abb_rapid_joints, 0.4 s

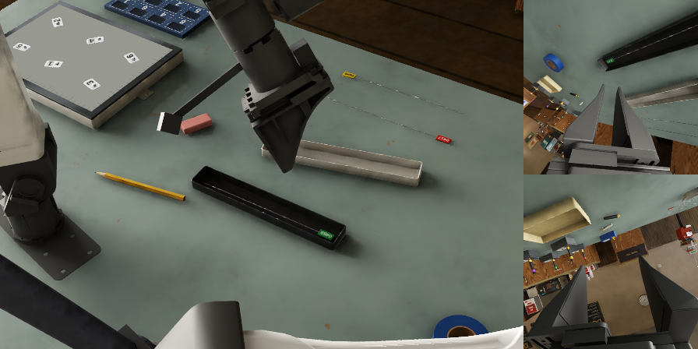R joints -37 -43 143 36 45 -26, 288 -338 133, 81 28 -51, -22 96 17, 75. L joints 34 -1 113 43 69 5, 290 68 102, 12 -51 -85, 57 74 -36, 18. Camera -125 -363 675, 47 53 -70, 71 -70 -6
T_ROB_R: MoveAbsJ [-37.2,-42.7,143.5,36.3,44.6,-26.3], vmax, fine, tool0;
T_ROB_R: g_MoveTo 75.0;
T_ROB_L: MoveAbsJ [33.8,-1.2,113.4,43.3,69.1,5.5], vmax, fine, tool0;
T_ROB_L: g_MoveTo 18.0;

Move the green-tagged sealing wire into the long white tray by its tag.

T_ROB_L: MoveAbsJ [43.2,7.3,110.9,38.8,74.5,-16.4], vmax, fine, tool0;
